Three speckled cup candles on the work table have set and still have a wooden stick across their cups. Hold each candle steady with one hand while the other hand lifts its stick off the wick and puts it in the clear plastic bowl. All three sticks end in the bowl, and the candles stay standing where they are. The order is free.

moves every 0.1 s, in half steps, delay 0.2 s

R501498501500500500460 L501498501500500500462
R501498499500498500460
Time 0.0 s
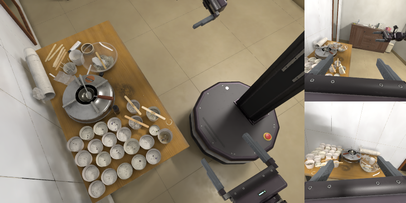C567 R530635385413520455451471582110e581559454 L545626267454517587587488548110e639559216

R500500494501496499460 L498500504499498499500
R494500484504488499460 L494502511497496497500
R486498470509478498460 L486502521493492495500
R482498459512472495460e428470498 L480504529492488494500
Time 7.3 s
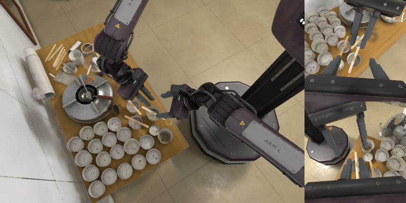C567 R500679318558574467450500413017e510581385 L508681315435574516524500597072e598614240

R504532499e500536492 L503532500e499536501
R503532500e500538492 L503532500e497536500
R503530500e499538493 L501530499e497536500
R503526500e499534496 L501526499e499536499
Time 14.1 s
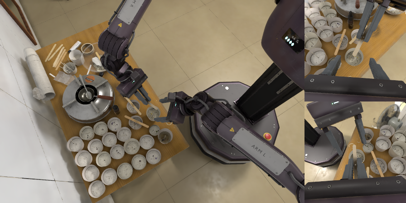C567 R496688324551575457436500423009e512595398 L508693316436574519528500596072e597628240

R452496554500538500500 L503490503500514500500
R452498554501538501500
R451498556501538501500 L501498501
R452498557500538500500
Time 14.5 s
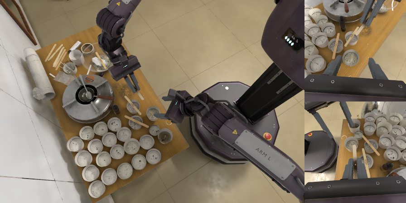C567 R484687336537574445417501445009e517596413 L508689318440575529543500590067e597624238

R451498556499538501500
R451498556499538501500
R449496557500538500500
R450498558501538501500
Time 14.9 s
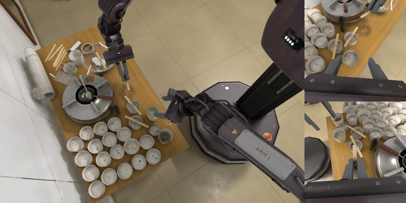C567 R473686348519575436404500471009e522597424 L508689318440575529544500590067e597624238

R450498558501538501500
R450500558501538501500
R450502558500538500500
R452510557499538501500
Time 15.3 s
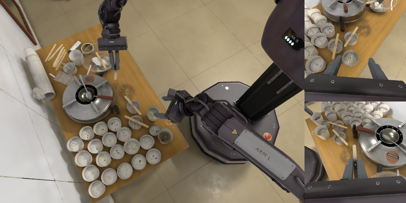C567 R461686361500575434400500500009e527598431 L508689318440575529543500590067e597624238

R453520556500538503500
R455526554501538501500
R456530553500536500500
R461534546500532500500
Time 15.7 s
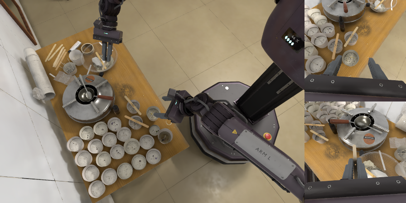C567 R450689373481575436404500528009e531599434 L508689318440575529543500590067e597624238

R470540532501524501500
R484548515501514501500
R493548504
R499536499
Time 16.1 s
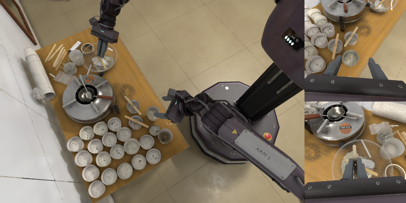C567 R441697383467575442413500550009e530603433 L508689318440575529543500590067e597624238

R501522499
R503508500
hold
R503498500500502500500
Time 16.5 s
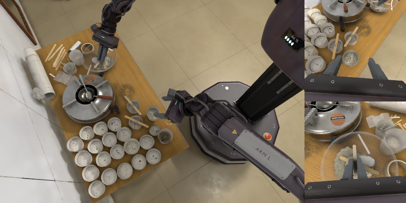C567 R439706384466575444415500552009e528608429 L508689318440575529543500590067e597624238

hold
hold
hold
R504496499500500500512 L500498500
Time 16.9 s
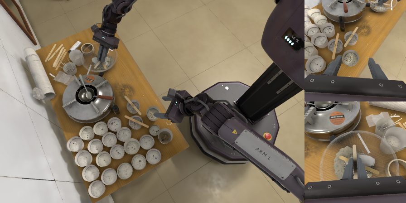C567 R439707384465575444415500553009e528608429 L508689318440575529543500590067e597624238

L499498501
R503492500 L493500501
R501486501 L489502502
R506470503500498500500 L484504503
R508454503500496500500 L483504505
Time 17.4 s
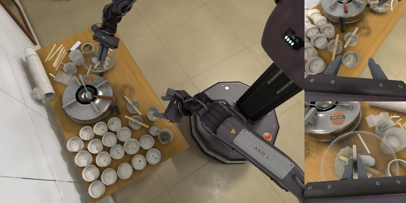C567 R440706384465575444415500553017e528608429 L507689318440575529543500590067e596624238

R514444495501490501500 L484504503
R521444481501480501496 L486504505501500501500
R524446467503470500500 L483504505
R528450459503464500500 L481504503
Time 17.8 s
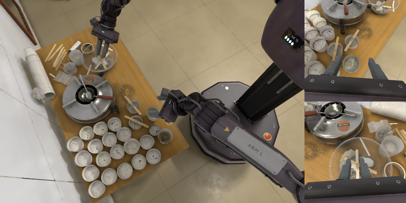C567 R442696383468575442412499548021e530603433 L503690319440575529543500590067e594625241

R531456453503462500500 L483502505
R532464449503462500500 L486502505
R535476444504462499500 L484504503
R537490442504462499500 L483504505
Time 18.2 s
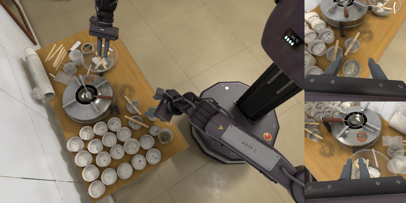C567 R447686375484576437403498523017e529599433 L498692321440574529543500590067e591625244

R540496440503462500500 L483504505
R540498440503462500500e470490455 L483502505
R540498440503462500500 L483502505
R538498441503462500500 L484504503
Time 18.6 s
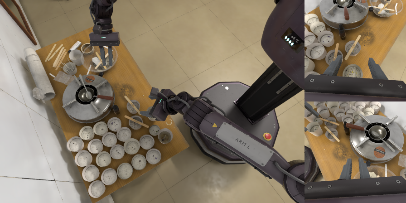C567 R455685362502578437400498494017e524598426 L494693322440574529544500590067e589625247

R538502444504462499500 L484504503
R537508445504462499500 L484504503
R535518447503464500500 L484502506
R533530454503464500500 L483502505
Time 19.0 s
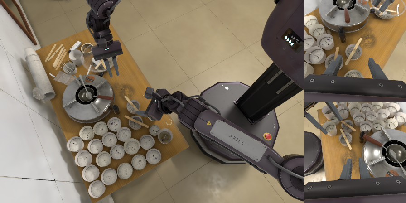C567 R463685349520580443406499465017e518595416 L490694323440574529543500590067e587625250

R530536459503464500500 L483502505
R527534465503468500500 L486504502
R521522476503478500500 L491502502
R512510486501488501500
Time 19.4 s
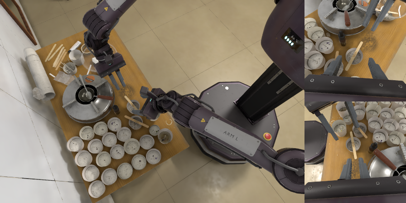C567 R470692340535580452419500441017e512596400 L486695324440574529544500590067e584625254

hold
R504498499
hold
L501498499
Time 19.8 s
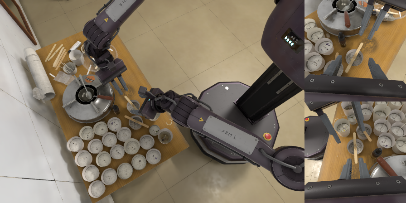C567 R472695337538581455424500435017e511597393 L485696324440574529544500590067e584625256

hold
R503500500 L499504501
R504504499 L494512503
R506508495 L488526508
R507512493 L484536509
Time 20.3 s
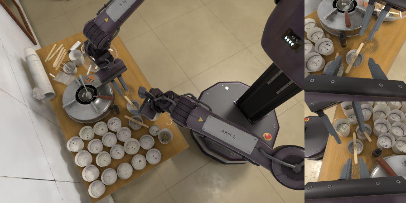C567 R472695337538581455424500435017e511598393 L484697324440574529543500590067e583625256

R507516493500502500500 L484534509
R507516493 L484526506
R507514493 L488520505
R507516493 L493514504500500503487
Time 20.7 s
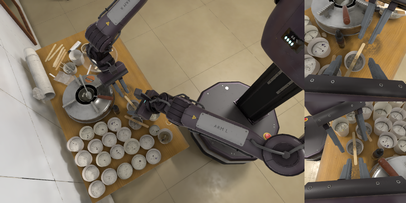C567 R472699336538581455424500436017e511600392 L480704326440574529544500590067e582627263

R507518493 L497506503
R509518492 L501500499500500500500
R509518492
R507514493
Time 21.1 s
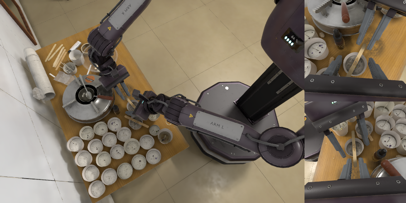C567 R473703334538581455424500436017e511602391 L478707327439574529544500590067e581628268

R506508497
hold
L503498500500500500496
R503496500500500500483
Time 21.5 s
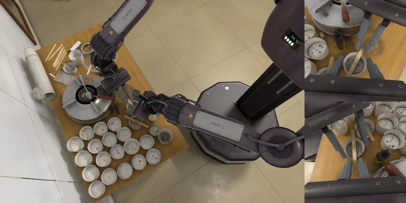C567 R474706333538581455424500436017e512604390 L478707327440574529544500590057e581628268

hold
R504498499
hold
hold
hold
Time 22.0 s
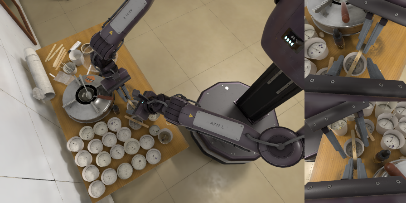C567 R474706333538581455424500435009e512604390 L478707327440574529544500590057e581628268

R503494500
R503490500
R503482500
R503476500
R503472500
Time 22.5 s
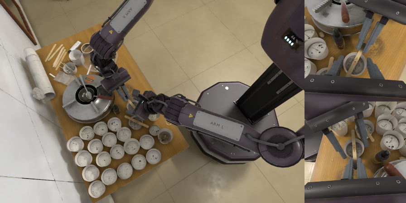C567 R474705333538581455424500436009e512604390 L478707327440574529544500590057e581628268

R504472499
R506482500
R503490500
hold
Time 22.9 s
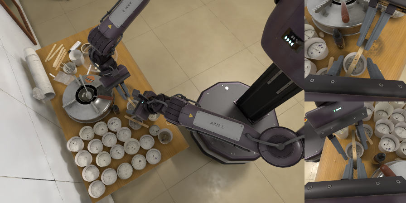C567 R474699333538581455424500436009e511600392 L478707327440574529544500590057e581628268

hold
hold
R503492500 L503496500500500500510
R500484503500502500500
R497470511501504501500 L504494499
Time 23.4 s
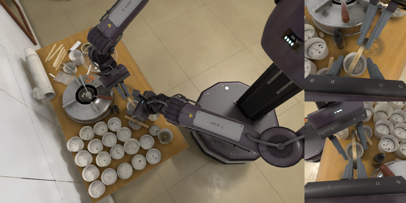C567 R474699333538581455424500436009e511600393 L478707327440574529544500590057e581628268

R492458518501510501500 L507490496
R486456532500520500500 L516474491
R482462543501530499500 L525460488
R481466547501536499500 L532450485500496500500
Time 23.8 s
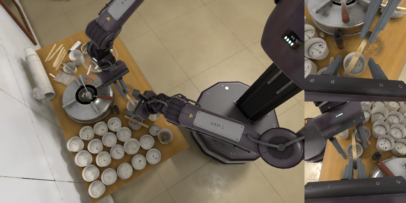C567 R473693335536581454421500439009e512596397 L479706327440574529544500590067e581628267

R479470549503536500500 L537444478500492500500
R478480553503536500500 L537450466501482501500
R476488554501538501500 L537464461500472500497
R476494557501538501500 L536476462500470500500
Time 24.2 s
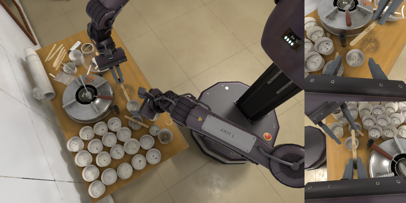C567 R468686345524582448408501460009e516594412 L485696323439574527541500591067e584625255

R474496558500538500500 L531482466500472500500
R474498558500538500500 L520490477500480500500
R476498557503538500500 L509496489500490500500
R474498558503538500500 L504498496
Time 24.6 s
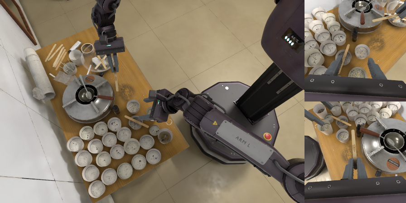C567 R462685357508582444401501488009e522595424 L492690315434574514521500598064e590626247

R476498560503538500500
R474498558501538501500
R474500558501538501500
R476508557503536500500
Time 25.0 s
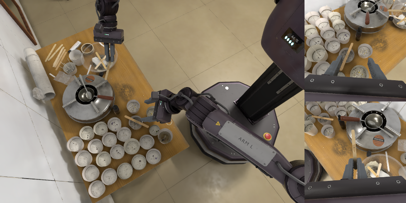C567 R456685370492583445401501517009e529595432 L493689314434574511517500599064e590627247

R479516554503536500500
R480524553501538501500
R479530551501538501500
R482536546503534500500 L503498500
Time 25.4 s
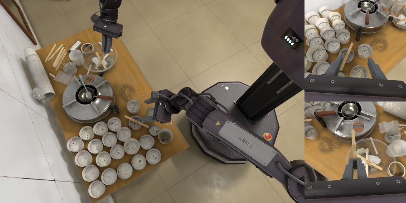C567 R450687383477584451410501544008e533596437 L493689314434574511517500599064e590627247

R485542538503530500500
R489548524501520501500
R494552508
R499544501501502501500
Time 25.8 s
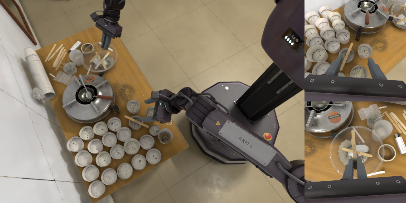C567 R445696393465585460425500566008e534597438 L493689314434574511517500599064e590627247

R501530499
R503514500
hold
R501498499
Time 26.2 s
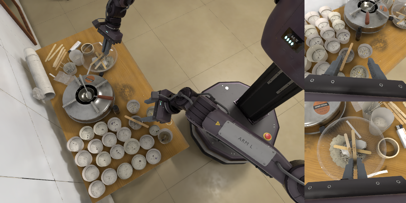C567 R444706394463585462427499569009e531601434 L493689314434574511517500599064e590627247

hold
hold
hold
R503496500500500500513
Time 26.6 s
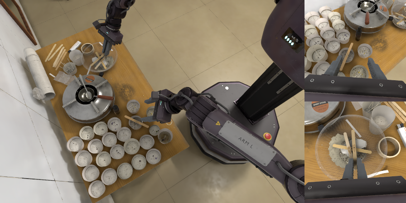C567 R444706394463585462427499569008e531601434 L493689314434574511517500599064e590627247

hold
hold
hold
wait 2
R503496500 L501500499
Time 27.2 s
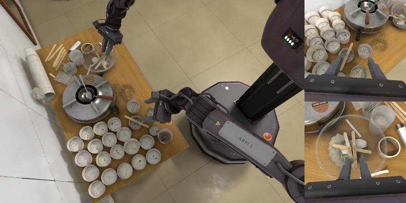C567 R444706394463585462427499569022e531601434 L493689314434574511517500599064e590627247

R503492500 L502500496
R504478502 L502502496
R507460502 L502502496
R512450495500494500500 L502502496
R517450480499486499500 L500502494
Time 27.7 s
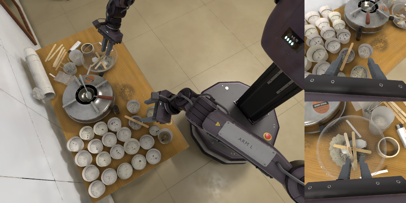C567 R444704394463585462427499569021e531600435 L493690313434574511517500599064e590627247

R519458461499476499496 L500502494
R522464447497468500500 L500502494
R524468440497462500500 L499504496
R526470439500462500500 L500502497
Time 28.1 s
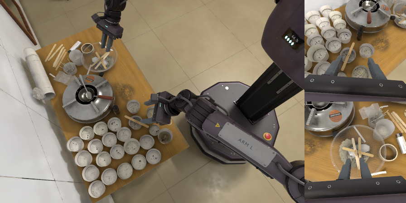C567 R447695391468585458421500561021e534597438 L493691312434574511517500599064e591627246

R526472439500462500500 L502502496
R527478438499462499500e472494472 L500502494
R527486438497462500500e470492467 L500502494
R529492436497462500500 L500502494
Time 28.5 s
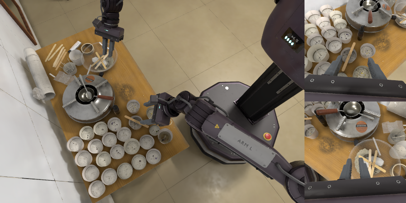C567 R452688377481584450407500536018e532596436 L492692312434574511517500599064e591627246

R530498438499462499500 L502502496
R527498435499462499500 L502502496
R527498435499464499500 L500502494
R529498436500464500500 L500502494
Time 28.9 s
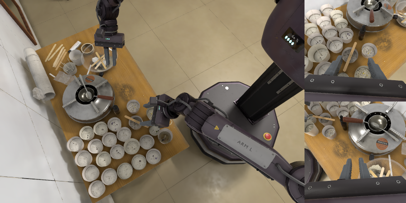C567 R458687364497583445400501508018e526595429 L492693311434574511517500599064e591627246

R530496438499462501500 L502502496
R530496438497462500500 L502502496499500499500
R530498438499462499500 L500504494
R527498438500462500500 L499502496
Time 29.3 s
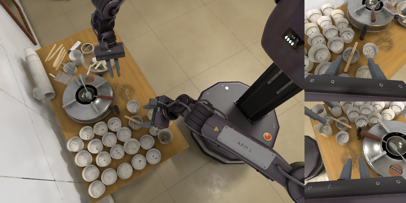C567 R464687350513583445402501479018e519595418 L492693310434574511517500599064e591627246

R529498439499462501500 L502502496
R529496439497462500500 L502502496
R527500440499464499500 L502502496
R527506440500464500500 L500502494
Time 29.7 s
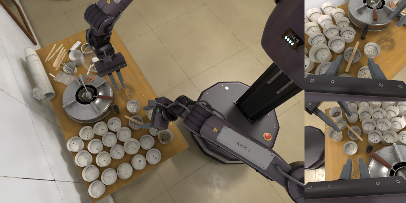C567 R470687336528582451412501452018e513594404 L491694309434575511517500599064e591627246

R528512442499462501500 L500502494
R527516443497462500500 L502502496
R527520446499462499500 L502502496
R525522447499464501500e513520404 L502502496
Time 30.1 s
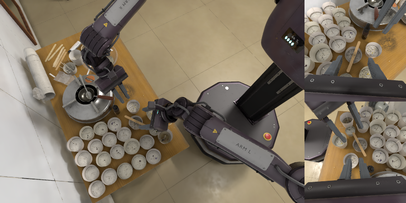C567 R475688323542581460430501429018e510594385 L491695308434574511517500599064e591627246

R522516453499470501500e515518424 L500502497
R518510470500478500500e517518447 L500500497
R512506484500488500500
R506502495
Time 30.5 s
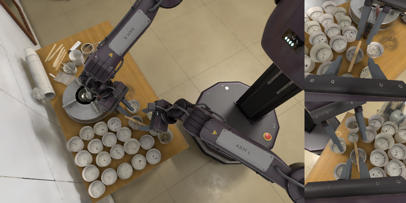C567 R480693312552581471451500413017e513597365 L491696307434575511517500599064e591627246

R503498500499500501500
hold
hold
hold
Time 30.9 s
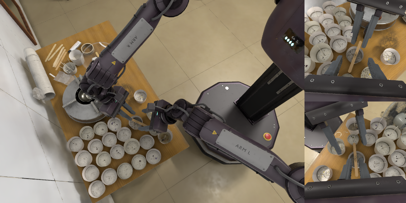C567 R481694310553581474456500410017e514598362 L491696307434575511517500599064e591627246

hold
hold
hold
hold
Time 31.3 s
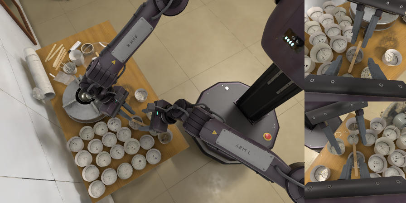C567 R481694310553581474456500410017e514598362 L491696307434574511517500599064e591627246

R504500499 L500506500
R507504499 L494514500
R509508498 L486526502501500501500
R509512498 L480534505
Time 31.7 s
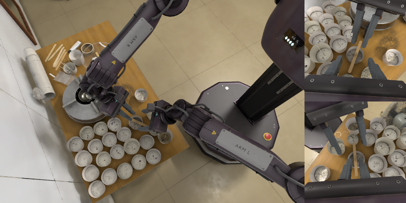C567 R481694309553581474456500410017e514598362 L490698307434575511517501599064e591627246

R511516498501498501500 L480534505
R513516496 L484528503
R513516496 L489520502
R511518498 L493514501500500500490
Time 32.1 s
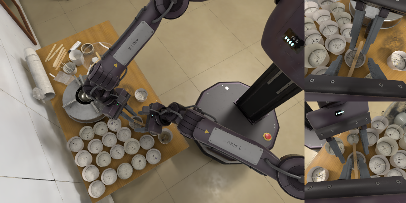C567 R483698309553581475457500410017e514600361 L486705307434574511517500599064e589629251

R510518496 L497506503
R512518495 L500502500
R513518496
R511514498
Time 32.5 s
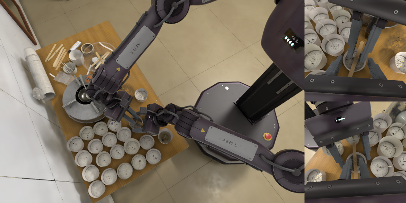C567 R484702308553581475457500410017e515603360 L484708308434574511517500599064e587630255

R507508499
hold
L503498500501500501497
R506496500500500500483 L503498500501500501497
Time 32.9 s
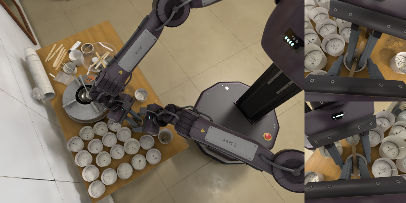C567 R486705307553581475457500410017e515606360 L484708308434574511517500599057e587630255

L503498497500500500500
R503498500
L501498499
hold
